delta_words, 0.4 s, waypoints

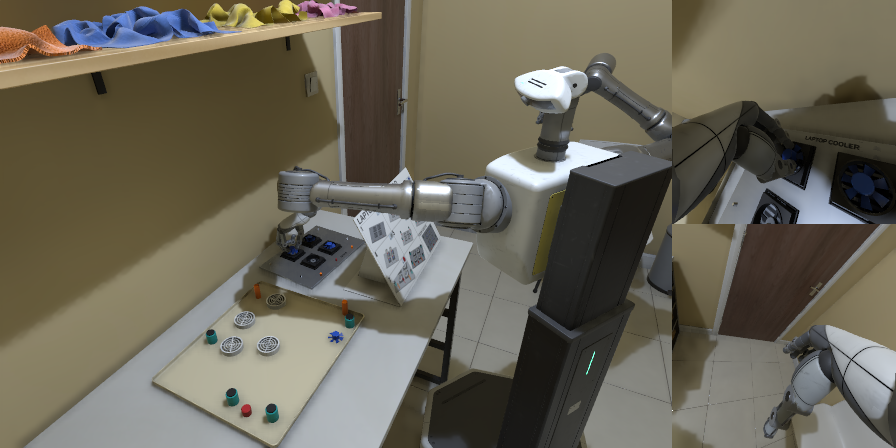R 783 457 1490, 0 100 0, -46 0 89, 104, tips 9 -10 133, 25 112 135, 7 113 135, -11 113 131. L -191 773 1218, 0 100 0, 98 0 20, 15, tips 16 -34 135, 26 -66 136, 7 -66 136, -11 -44 71. Base. Camera 819, -2 49 87, 100 5 0

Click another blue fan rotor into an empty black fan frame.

R right 0 L right 0 close 15t501488496i499506498m500505497r500500497 B500500500
